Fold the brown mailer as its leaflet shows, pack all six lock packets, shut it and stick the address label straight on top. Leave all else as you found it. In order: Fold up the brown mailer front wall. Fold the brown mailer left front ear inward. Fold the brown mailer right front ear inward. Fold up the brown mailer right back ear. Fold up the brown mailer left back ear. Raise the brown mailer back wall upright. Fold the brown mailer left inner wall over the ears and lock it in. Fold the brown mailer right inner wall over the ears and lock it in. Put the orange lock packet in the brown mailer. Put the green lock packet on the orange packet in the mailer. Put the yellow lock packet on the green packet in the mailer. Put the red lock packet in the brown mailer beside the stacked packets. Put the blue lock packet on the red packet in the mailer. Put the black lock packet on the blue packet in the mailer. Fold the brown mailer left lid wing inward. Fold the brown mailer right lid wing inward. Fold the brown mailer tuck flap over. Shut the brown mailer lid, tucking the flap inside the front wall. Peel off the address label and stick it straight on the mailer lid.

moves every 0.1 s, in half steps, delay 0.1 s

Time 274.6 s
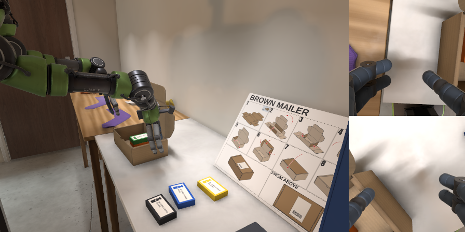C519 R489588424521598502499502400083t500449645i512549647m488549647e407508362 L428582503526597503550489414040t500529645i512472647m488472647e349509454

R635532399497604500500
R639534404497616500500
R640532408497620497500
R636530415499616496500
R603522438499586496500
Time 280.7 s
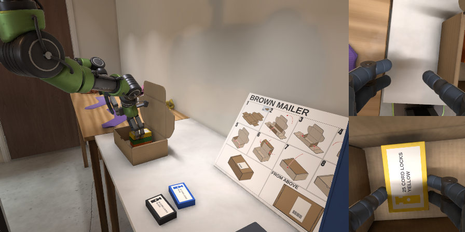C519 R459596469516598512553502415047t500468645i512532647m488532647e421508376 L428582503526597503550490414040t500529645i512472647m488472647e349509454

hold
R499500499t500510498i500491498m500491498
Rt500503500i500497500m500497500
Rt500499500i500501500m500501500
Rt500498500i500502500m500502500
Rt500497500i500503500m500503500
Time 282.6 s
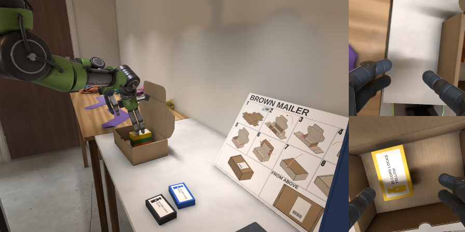C519 R461586461516598510536504407082t500450645i512549647m488549647e416509367 L428583503526597503550489414040t500529645i512472647m488472647e349509454

R554502335503608516500
R555506333499590517500
R555510333492558518500
R555514333487532522500
R555516333486512523500
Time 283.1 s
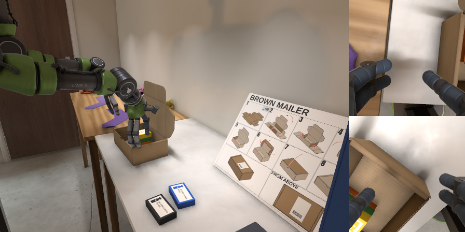C519 R472586430508600502470505405083t500449645i512549647m488550647e403507354 L428582503526597503550489414040t500529645i512472647m488472647e349509454

R555516333484504525500
R555516333484500525500
R555516333485502522500
R554518332491520514500
R553520330497540503500
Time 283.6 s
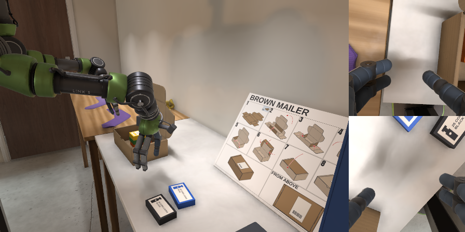C519 R483589398492599493465491407083t500449645i512550647m488550647e401507364 L428582503526597503550489414040t500529645i512472647m488472647e349509454

R553520330499558493500
R551522329502568487500
R551522329502572485500
R551522329501574483500
R553522330501574483500
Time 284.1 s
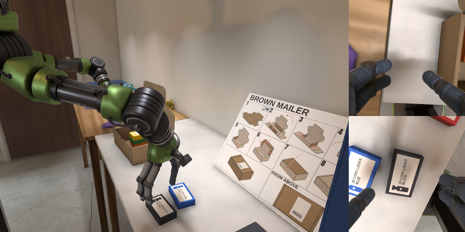C519 R493593366492600498435493424083t500449645i512550647m488550647e407508371 L428582503526597503550489414040t500529645i512472647m488472647e349509454

R549520339501570483500
R536516380502552487500
R519510427
R506504468499514496500
hold
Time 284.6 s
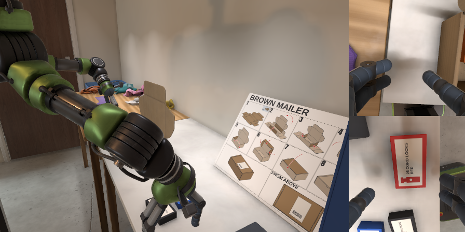C519 R502597339501600502410501457083t500449645i512550647m488550647e416509369 L429582503526597503550490414040t500529645i512472647m488472647e349509454

hold
hold
R496512498t500504500i500496500m500496500
R495526497t500505500
R495542497500502500500t500505500i500495500m500496500
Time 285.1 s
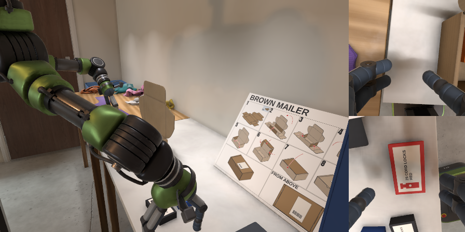C519 R502597338502600501409502459082t500450645i512549647m488549647e416509369 L428582503526597503550490414040t500529645i512472647m488472647e349509454

R497548497t500505500i500495500m500495500
R497544500t500505500i500495500
R497536500t500505500i500495500m500495500
Rt500505500i500495500m500495500
R499510499t500505500i500495500m500495500
